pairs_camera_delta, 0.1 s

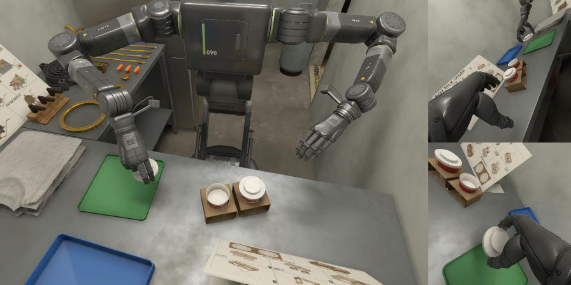R -219 80 765, 0 64 77, 42 70 -58, 76, tips 15 2 124, 24 93 126, 6 94 125, -10 43 56, -22 42 51. L 300 23 777, -32 78 54, 73 -16 66, 89, tips 15 5 124, 21 -99 125, 4 -99 125, -13 -99 122, -27 -96 106. Base. Camera 763, 0 -65 -76

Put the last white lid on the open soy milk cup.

R: position x=+59 y=+14 z=-11 rotation rx=+0.1 ry=+0.3 rz=+0.4 grip=-15 thumb thumb_x=+0 thumb_y=+10 thumb_z=+1 index index_x=-1 index_y=-4 index_z=+1 middle middle_x=+0 middle_y=-6 middle_z=+0 ring ring_x=+0 ring_y=+0 ring_z=+0 little little_x=+1 little_y=+0 little_z=+0 | L: position x=+0 y=+0 z=+0 rotation rx=+0.0 ry=+0.0 rz=+0.0 grip=-1 thumb thumb_x=+0 thumb_y=-1 thumb_z=+0 index index_x=+0 index_y=+0 index_z=+0 middle middle_x=+0 middle_y=+1 middle_z=-1 ring ring_x=+0 ring_y=+0 ring_z=+0 little little_x=-1 little_y=-3 little_z=-2 | base forward=+0 left=+0 turn_left=+0.0
